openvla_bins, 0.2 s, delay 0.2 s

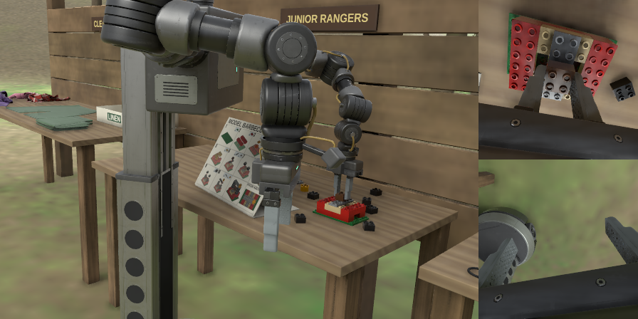R 64 114 778, -3 97 23, -26 22 -94, 110. L 341 115 1577, -3 97 23, 68 19 -70, 31. Base. Camera 541, 3 -97 -23

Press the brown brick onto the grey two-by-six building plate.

128 128 128 128 128 128 255 128 133 129 128 128 128 0 128 128 128
